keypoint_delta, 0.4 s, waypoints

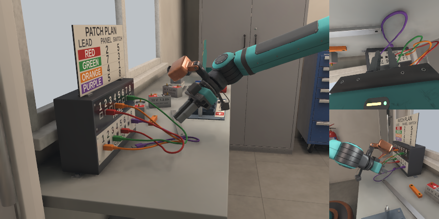R 41 279 886, -72 64 -26, 34 1 -94, 21. Camera 349, -1 27 96, 100 2 0

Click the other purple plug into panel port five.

R483551491502500489506500491
